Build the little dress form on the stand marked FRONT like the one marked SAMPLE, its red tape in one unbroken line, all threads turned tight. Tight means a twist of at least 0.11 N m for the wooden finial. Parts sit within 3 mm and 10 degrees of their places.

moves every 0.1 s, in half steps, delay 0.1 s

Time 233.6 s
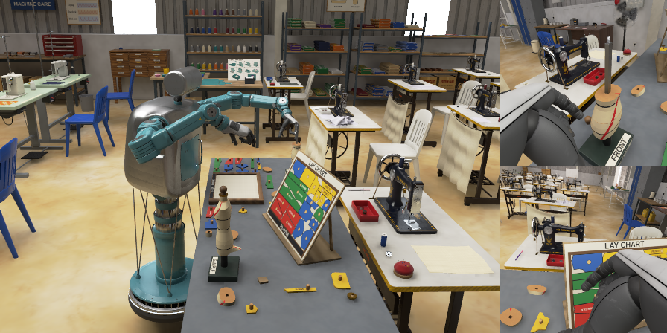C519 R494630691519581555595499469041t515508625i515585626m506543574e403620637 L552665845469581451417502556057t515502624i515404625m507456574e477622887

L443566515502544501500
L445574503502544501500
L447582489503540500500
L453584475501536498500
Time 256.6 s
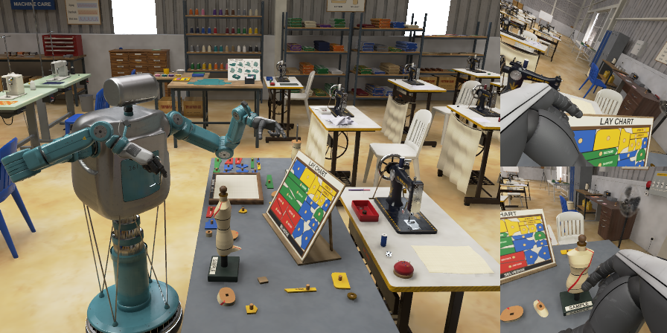C519 R421630603537582545578499437041t515508625i515585626m506543574e316619585 L522626697512542410401500487062t515505624i515401625m507457574e469662779

L458556433514544499500
L459558437514546499500
L462558439515548497500
L465558442515550495500
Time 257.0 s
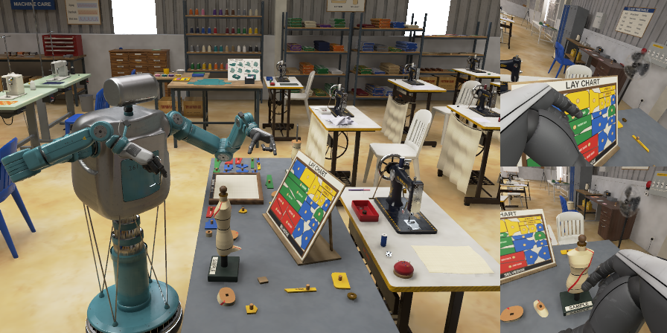C519 R421630603537582545578499437041t515508625i515585626m506543574e316619585 L512639683484552416402500519062t515505624i515401625m507457574e469664776

L469560444515550495500
L472560447515550492500
L472560447513550490500
L473562448512550489500
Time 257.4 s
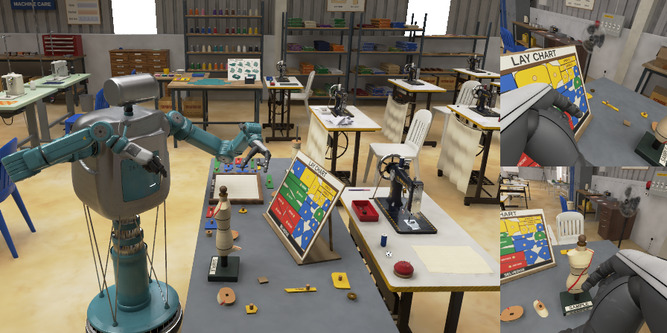C519 R421630603537582545578499437041t515508625i515585626m506543574e316619585 L504652671458562433415500553062t515505624i515401625m507457574e471664768

L472564450512550489500
L475566450510550488500
L475568450509550487500
L475570450507548485500
